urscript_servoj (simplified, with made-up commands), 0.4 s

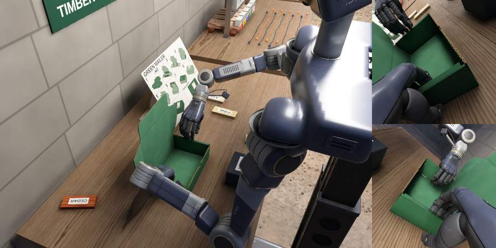R joints 61 66 -105 83 119 -58 -85, 429 -153 934, 1 21 -98, -1 98 21, 43, tips 15 18 125, 21 76 125, 4 75 125, -12 77 121, -28 79 110. L joints 41 19 -49 84 53 -87 -76, 424 107 870, 1 -5 -100, -8 100 -5, 23, tips 14 -28 123, 21 -63 124, 4 -68 124, -12 -67 121, -27 -69 109. Torso joints 686. Base. Camera 50 733 1767, 33 -70 -63, -91 -42 -1
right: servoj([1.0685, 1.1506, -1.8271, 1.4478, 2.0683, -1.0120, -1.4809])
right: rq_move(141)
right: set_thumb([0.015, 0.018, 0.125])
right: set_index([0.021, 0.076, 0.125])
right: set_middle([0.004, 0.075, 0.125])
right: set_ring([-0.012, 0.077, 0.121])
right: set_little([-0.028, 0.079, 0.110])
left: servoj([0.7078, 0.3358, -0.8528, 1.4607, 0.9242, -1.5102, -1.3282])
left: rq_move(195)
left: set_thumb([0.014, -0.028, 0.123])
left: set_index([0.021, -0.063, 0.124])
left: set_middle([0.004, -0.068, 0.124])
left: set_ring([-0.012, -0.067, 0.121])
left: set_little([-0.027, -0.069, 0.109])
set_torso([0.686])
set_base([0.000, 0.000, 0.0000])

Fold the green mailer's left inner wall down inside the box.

right: servoj([1.0485, 1.1494, -1.8455, 1.4274, 2.0459, -1.0028, -1.4697])
right: rq_move(135)
right: set_middle([0.003, 0.079, 0.128])
right: set_ring([-0.012, 0.076, 0.121])
left: servoj([0.6996, 0.3392, -0.8540, 1.4523, 0.9307, -1.5022, -1.3266])
left: rq_move(179)
left: set_thumb([0.015, -0.026, 0.124])
left: set_index([0.021, -0.068, 0.125])
left: set_middle([0.004, -0.071, 0.125])
set_torso([0.685])
set_base([0.000, 0.000, -0.0003])
